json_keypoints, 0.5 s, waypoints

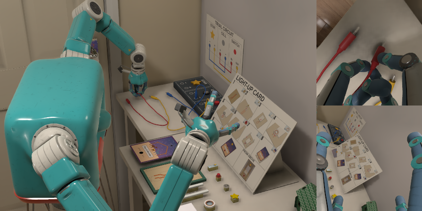R 438 -194 432, 32 94 -11, 94 -33 -12, 126, tips 0 -73 123, 72 0 123, 0 72 123, -72 0 123. L 222 691 35, -4 16 -99, -32 93 16, 0, tips 0 25 123, 7 0 123, 0 17 79, -7 0 124. Base. Camera 290 -1390 1159, 1 87 -50, 100 -2 -2
{"right": {"points": [399.2, -307.0, 445.7, 369.3, -169.8, 440.8, 506.0, -218.4, 423.5], "thumb": [0.0, -72.6, 123.2], "index": [72.4, 0.0, 123.3], "middle": [0.0, 72.4, 123.3], "ring": [-72.4, 0.0, 123.3]}, "left": {"points": [226.6, 672.1, 153.8, 218.5, 700.1, 37.0, 224.9, 681.4, 33.8], "thumb": [0.0, 24.9, 123.1], "index": [6.7, 0.0, 123.1], "middle": [0.0, 17.2, 79.2], "ring": [-7.0, 0.0, 123.5]}, "base": [0.0, 0.0, 0.000]}

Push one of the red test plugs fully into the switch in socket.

{"right": {"points": [399.4, -307.0, 445.7, 369.4, -169.8, 440.7, 506.1, -218.4, 423.4]}, "left": {"points": [231.0, 657.9, 142.5, 218.8, 696.2, 29.0, 225.1, 677.9, 23.9], "thumb": [0.0, 24.9, 123.0], "index": [7.5, 0.0, 123.7], "middle": [0.0, 17.4, 79.9], "ring": [-7.1, 0.0, 123.8]}}
